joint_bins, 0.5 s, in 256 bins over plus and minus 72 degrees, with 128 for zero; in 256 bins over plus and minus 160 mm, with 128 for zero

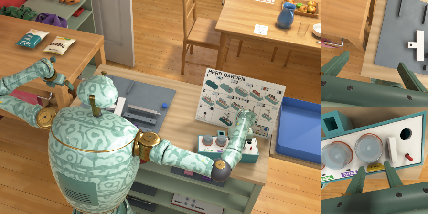R joints 94 102 -72 96 -128 120 -61, 360 -609 96, 0 0 -100, 26 -97 0, 43. L joints 136 89 -75 144 151 -126 102, 362 332 227, 44 -1 -90, 0 -100 1, 110. Torso joints 197. Base. Camera -710 -536 1391, 67 20 -72, 31 -95 2

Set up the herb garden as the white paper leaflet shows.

138 125 136 150 117 155 140 100 128 128 128 128 127 129 128 255 129 128 128 128
